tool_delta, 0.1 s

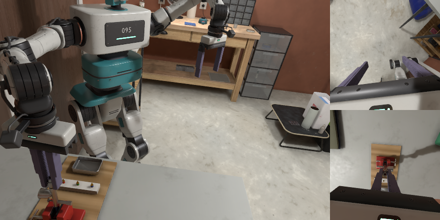R -220 456 379, 0 100 0, -99 0 16, 17. L 239 401 1025, 0 100 0, -73 0 -69, 128. Camera 629, 5 52 85, 99 -10 0

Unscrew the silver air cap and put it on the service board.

R500500500500500480483 L500500500
